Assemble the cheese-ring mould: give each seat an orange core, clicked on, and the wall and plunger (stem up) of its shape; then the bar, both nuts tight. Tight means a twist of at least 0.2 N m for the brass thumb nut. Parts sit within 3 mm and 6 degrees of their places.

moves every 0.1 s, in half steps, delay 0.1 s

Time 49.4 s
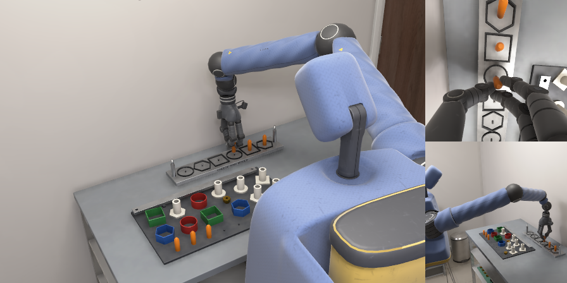C530 R506742649505600494548492413000t500488675i515516679m485498672e586624588

R499500497500500494500
R496502498500500489500
R497502497
R497502497
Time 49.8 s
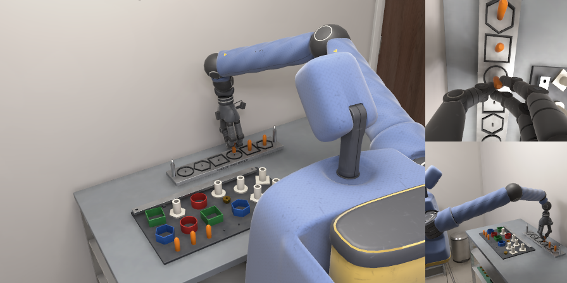C530 R505743649510599494547490413000t500488675i515516679m485498672e580624587

R501504496
R501506498
R499508497
R497508497
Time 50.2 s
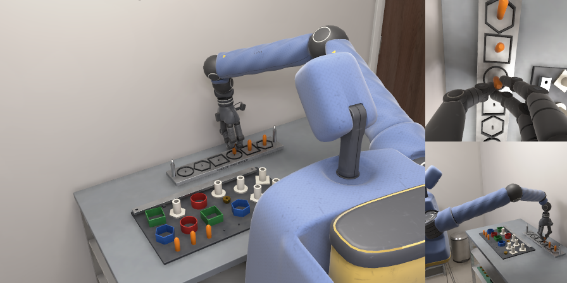C530 R506744649510599494547490412000t500488675i515516679m485498672e580625588

R497508497
R499508497
R499508497
R499512497t500521490i500468483
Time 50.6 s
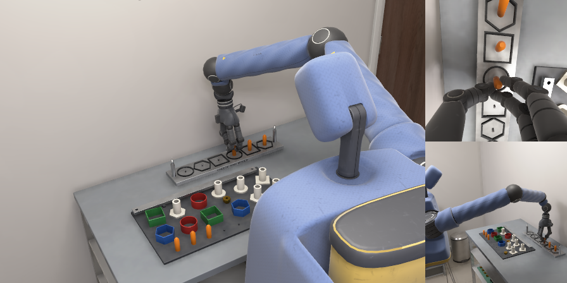C530 R506746649510599494547490412000t500488675i515516679m485498672e580626588

R499516497
R499520497
R499526497e492516503
R499528497500500500500t500524487i500473489
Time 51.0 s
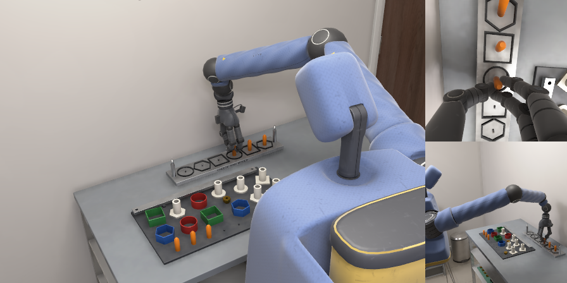C530 R506747649510599494547490412000t500489674i515516678m485498672e579627588

hold
hold
hold
hold
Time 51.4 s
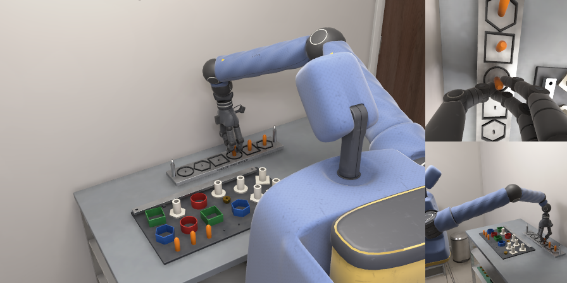C530 R505747650511599494547490412000t500490673i515517678m485499673e578626588

R500508494
R500492494
R500492496
hold
hold
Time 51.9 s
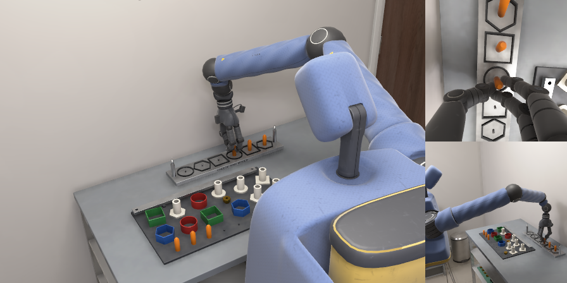C530 R505746650510599494547490412000t500490674i515517679m485498673e579625588

R500492496
hold
R500492496
hold
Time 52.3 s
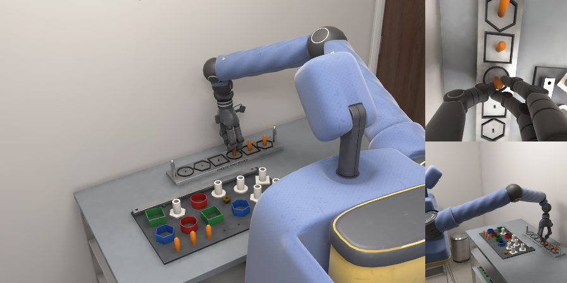C530 R506746649510599494547490412000t500489674i515517679m485498673e579625588

hold
Rt500513494i500485495m500495498
R499494497t500501500i500499500m500500501
Rt500499500i500501500m500502500
Rt500498499i500503499m500503499
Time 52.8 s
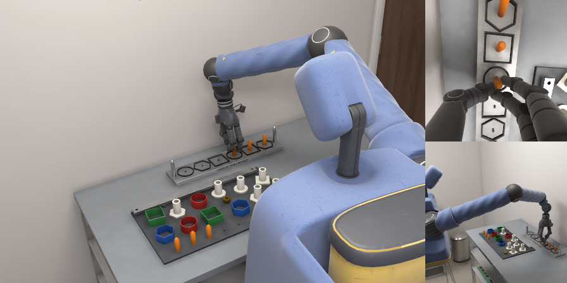C530 R506746649510599494547490412000t500488675i515517680m485499673e580625588

Rt500497499i500503499m500504499
Rt500491500i500506499m500514502
Rt500490501i500507499m500519504
R499496497t500492502i500504499m500518505
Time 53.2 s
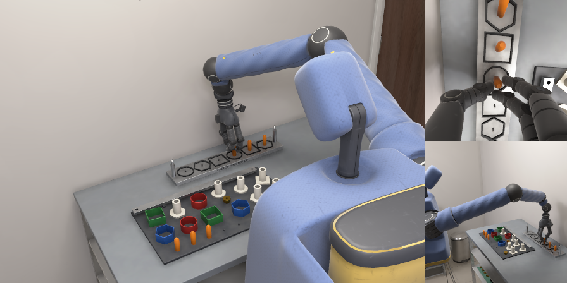C530 R506746649510599494547490412011t500481675i515522679m485507674e579625588

R499482497t500496501i500501499m500512503
R500464496t500498501m500507502
R497448481i500499500
R493446465
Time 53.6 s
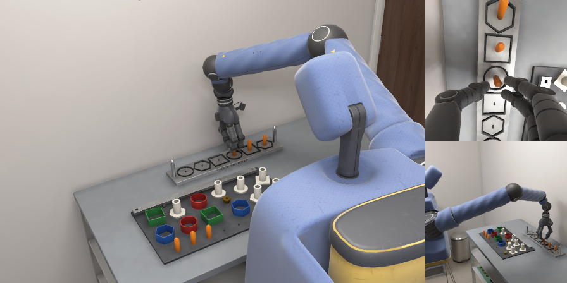C530 R506741649510599494547490412026t500475676i515525678m485522678e580621586

R486462438502500501500t500499500
R481482413501500503500
R477496396
R475498391499500502500e524490499
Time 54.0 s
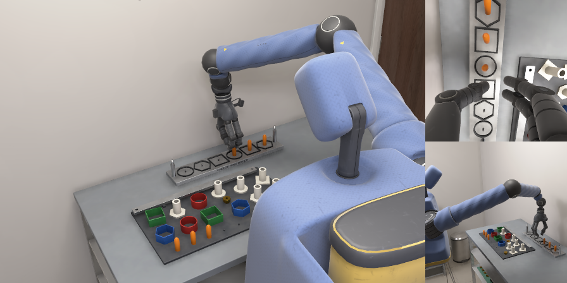C530 R503735634509600495547492412027t500475676i515524678m485523678e588616586

R474498388501500503500e520490499
R475496386e517496500
R477498387498500504500e513500501
R476500389498500504500
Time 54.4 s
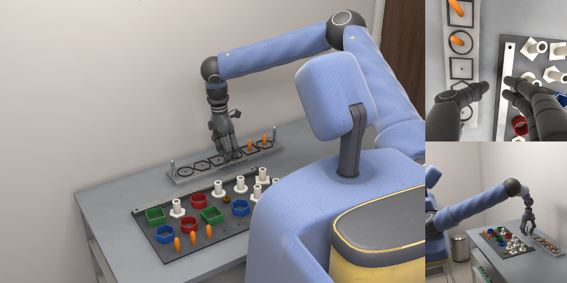C530 R498735611507600497548494412027t500474676i515524678m485523678e592613585

R474498388500500504500
R472498387
R474498388499500502500
R475498386501500503500e484498498
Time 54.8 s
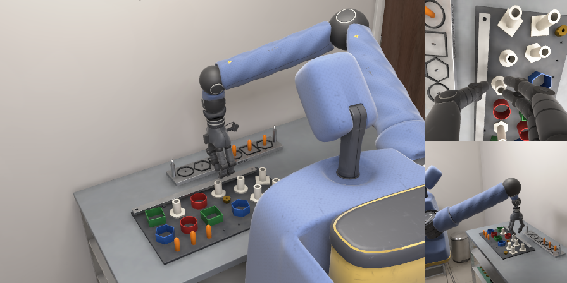C530 R493735590505600498548496412027t500474676i515524678m485523678e592613585

R477498387500500504500e480498496
R476498389e475502498
R476498389499500502500e467504497
R474498388499500502500e461502495
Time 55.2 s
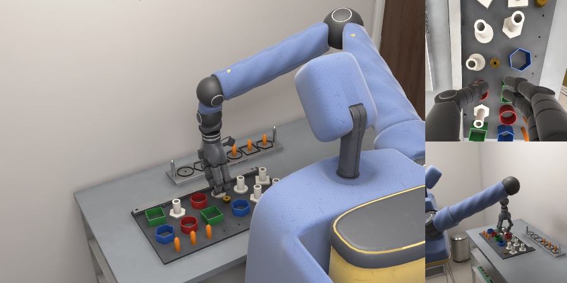C530 R488735566502600500548498412027t500474676i515524678m485523678e587611584

R476500389499500502500e455504493
R476500389501500503500e452502491
R478500400e454506492
R481502419499500502500e460506492
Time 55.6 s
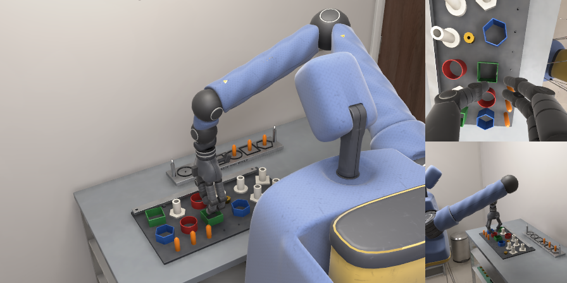C530 R483735540500600501548501412027t500474676i515524678m485523678e574611581

R489512448e473512498
R495520474e485518505
R497516490e495516507
hold
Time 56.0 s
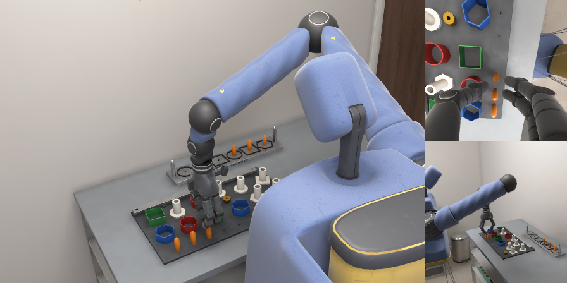C530 R481738531500600501548501412027t500474676i515524678m485523678e569612580

hold
hold
R498518499
R498538499t500504500i500495500m500496500
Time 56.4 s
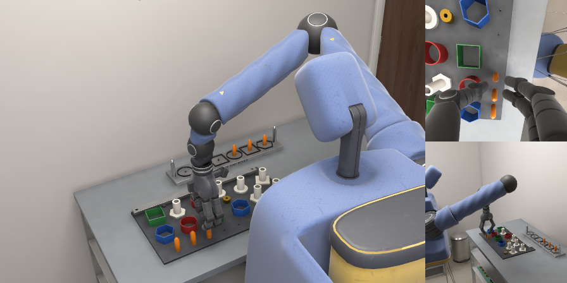C530 R481740531500600501548501412027t500474676i515524678m485523678e568614580

R498544499
R498536499t500504500i500495500m500495500
R499518497t500504500i500494500m500495500
Rt500504500i500495500m500495500
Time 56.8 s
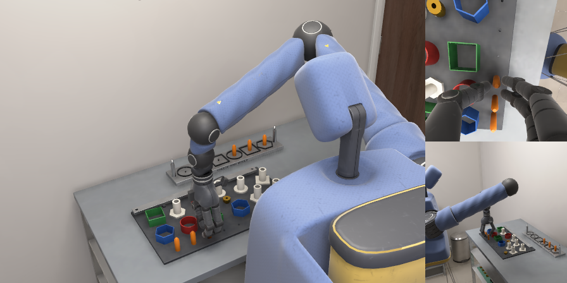C530 R481748531500600500548500412017t500479676i515519678m485518678e566619582

Rt500504500i500494500m500495500
Rt500504500i500494500m500495500
Rt500501500i500498500m500495500
Rt500499500i500500499m500495500
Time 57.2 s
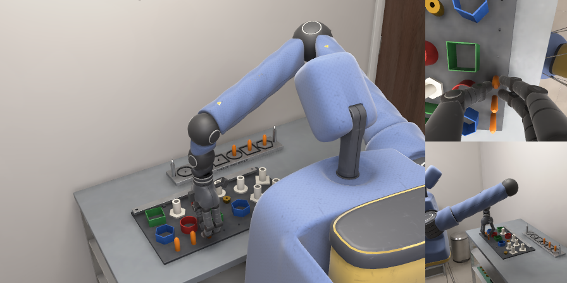C530 R481748531500600500548500412009t500482677i515514679m485513678e566619582

R499500497m500495500
Rt500501500i500498499m500498500
Rt500512496i500490497m500493497
Rt500523490i500481493m500486493
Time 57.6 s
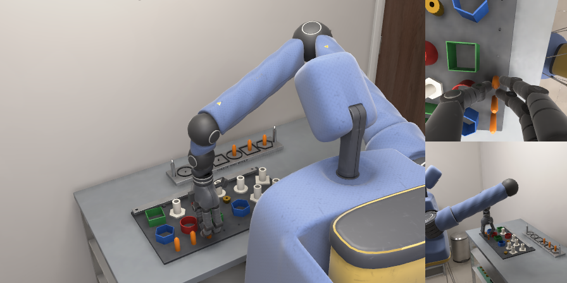C530 R481748531500600500548500412008t500482677i515515678m485509678e566619582

Rt500529484i500475488m500480489
Rt500525486i500473487m500485492
R498496499t500524487i500471486
R496482498
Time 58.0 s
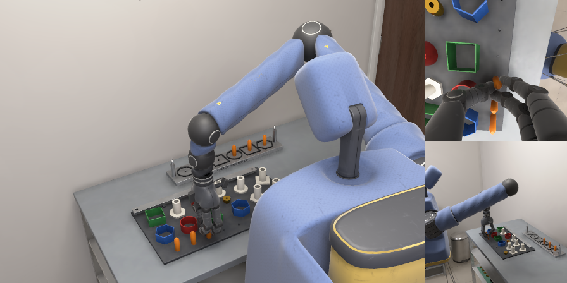C530 R481748531500600500548500412000t500488675i515515679m485498672e566619582

R497466497i500470486
R498446499500500500500e519464490
R501432507e526456489
R504440527498500499500e536466495
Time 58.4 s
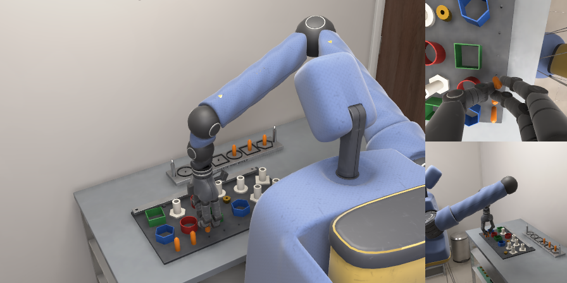C530 R481738532500600500548500412000t500488675i515515679m485498672e570612580

R504460553
R506480580
R508490598499500497500
R507494604
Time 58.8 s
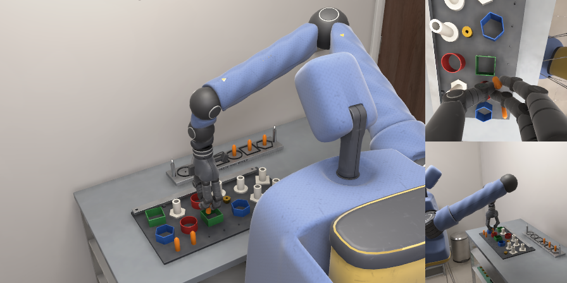C530 R482732548501600498548498412000t500488675i515515679m485498672e579610582

R507492604e536502508
R510494603501500498500e530500506
R509494605t500523489i500469485e524502505
R508496607500500500500e519506506
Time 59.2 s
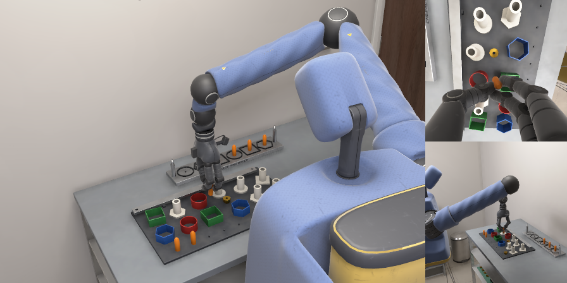C530 R484731571502600497548497412000t500488675i515515679m485498672e586611583

R508496607500500500500
R509496605501500498500
R509498605501500498500
R507502604501500498500
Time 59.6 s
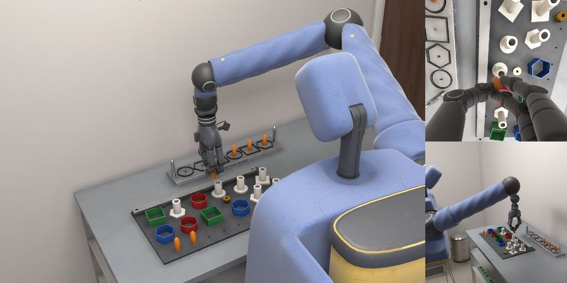C530 R486731595502600496548495412000t500488675i515515679m485498672e588612584

R507508604501500498500e483514504
R508514603501500498500e477516504
R508516603e473522504
R508516603500500500500e468526504
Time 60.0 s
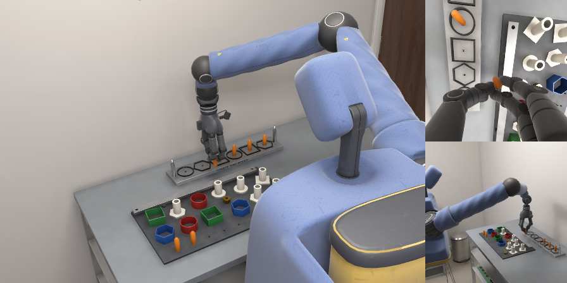C530 R488734618504600494547493412000t500488675i515515679m485498672e584615585

R509516601i500468484m500490495
R507516589503500499500
R506520571
R500522543503500499500
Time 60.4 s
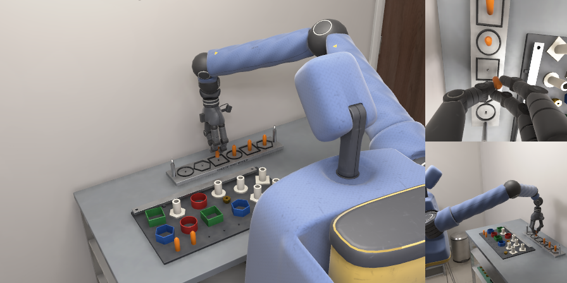C530 R490738638504600493548492412000t500488675i515515679m485497673e577621585

R500524517
R499516502
hold
hold
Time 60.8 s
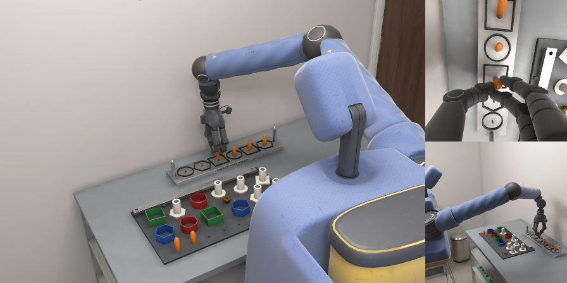C530 R490742640504600494547493412000t500488675i515515679m485497673e575623586

hold
hold
R499500497501500498500
R499502497503500497500t500522489i500467483
R499502497503500497500
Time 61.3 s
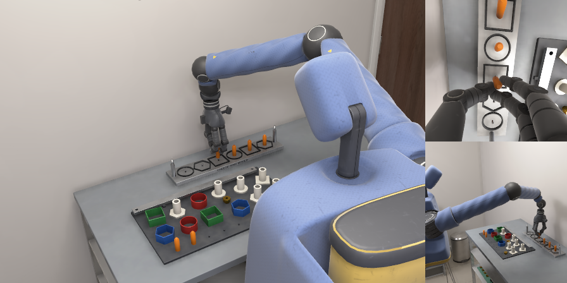C530 R490742640505600494547493412000t500488675i515515679m485497673e575623586

R500500496
R500502496
R499506497
R499510497
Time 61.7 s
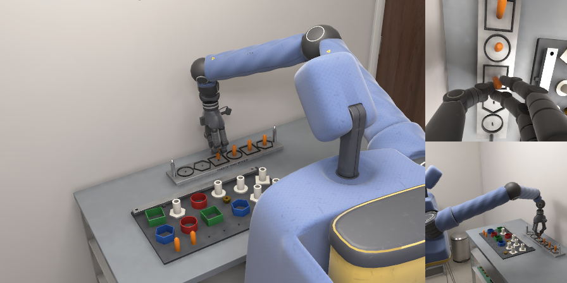C530 R490743640506600496547493412000t500488675i515515679m485497673e574624586

R499510497
R499508497
R499508497
R499510497
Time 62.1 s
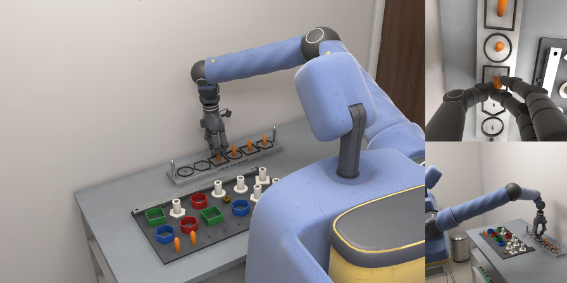C530 R490745640506600496547493412000t500487675i515515679m485497673e574625586

R499512497
R499516497
R501522498
R501526498t500526486i500472488
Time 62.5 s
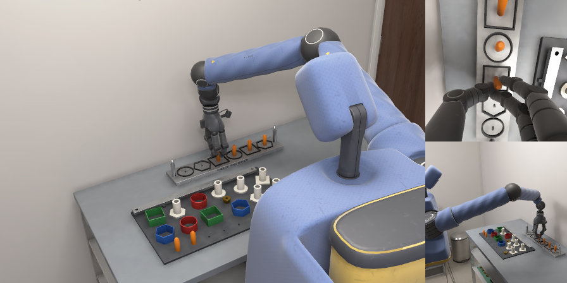C530 R490746640506600496547494412000t500488675i515515678m485497673e574626587

R500528496
hold
hold
hold
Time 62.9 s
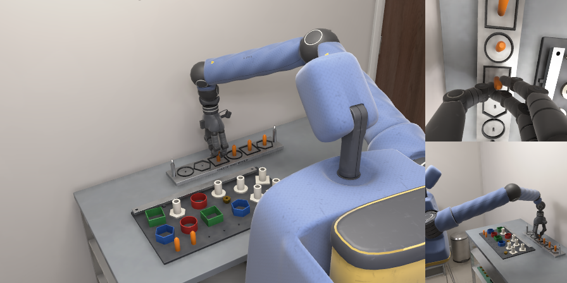C530 R490746641506600496547494412000t500488674i515516678m485497673e573627587

R500510494
R500494494
R500494494
hold
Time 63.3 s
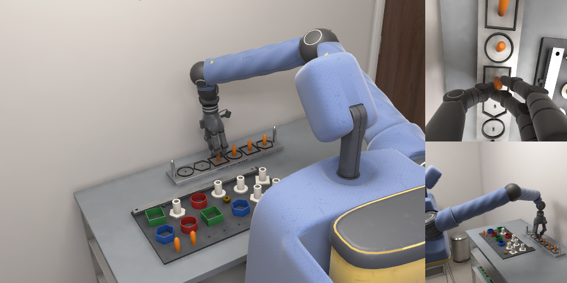C530 R490746641506600496547493412000t500488675i515516679m485497673e573626586

R500494494t500523488i500474489m500493496
Rt500526486i500472487m500491495
hold
hold
